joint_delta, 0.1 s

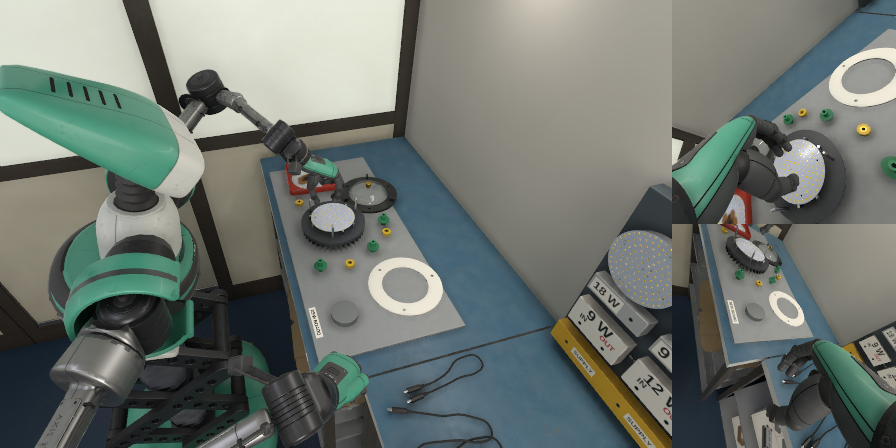R joints 101 116 -74 126 120 -69 -36, 360 -380 956, 1 0 -100, 72 70 1, 47, tips 15 16 125, 24 77 125, 6 78 125, -10 40 66, -21 39 59. L joints 133 58 -107 129 72 -75 73, 485 147 953, 0 1 -100, -100 2 0, 31, tips 15 -24 125, 24 -70 125, 6 -71 126, -10 -41 66, -21 -40 60. Torso joints 166. Base. Camera 296 -664 1605, 19 72 -67, 96 -27 -1

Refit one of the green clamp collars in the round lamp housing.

R500500500500500500500501t500500500i500499500m500500500r500500500l501500500 L479413518517486473604501t500500500i500500500m500500500r500501499l499500499 B500500500
